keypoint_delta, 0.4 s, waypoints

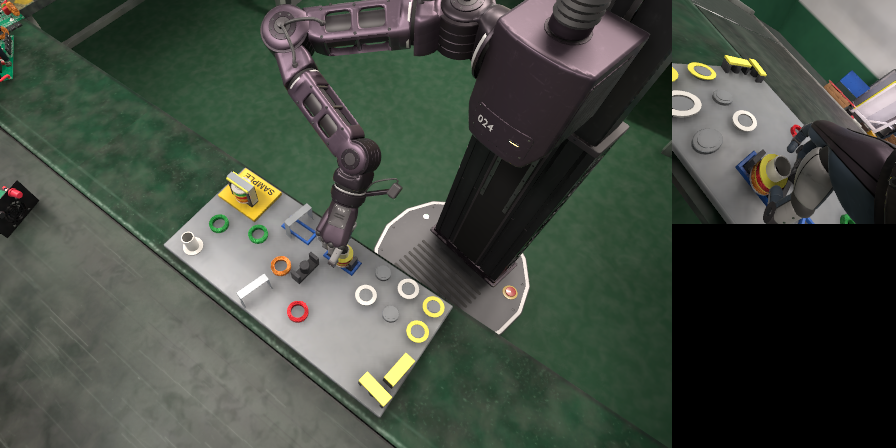R 9 807 386, 0 100 -5, -43 -5 -90, 30, tips 12 10 91, 13 68 92, 5 37 57, -8 34 50, -18 34 45. Base. Camera 1617, 0 87 48, 100 0 0

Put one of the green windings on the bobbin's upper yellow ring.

R473451509503501505499500497t501499500i500501499m500499506r500500505l500500503 B500500500
